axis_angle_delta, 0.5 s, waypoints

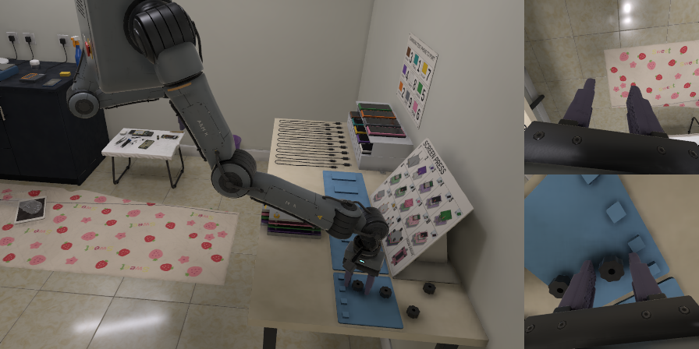R 433 -537 24, 0 0 -100, -54 84 0, 46. L 244 292 188, 1 -1 -100, -65 76 -2, 44. Base. Camera -183 -1075 828, 42 75 -52, 88 -47 3

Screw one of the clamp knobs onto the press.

right position: 0.0 0.0 0.0; rotation: 0.01 0.03 -1.00 0.4; gripper: 2.2
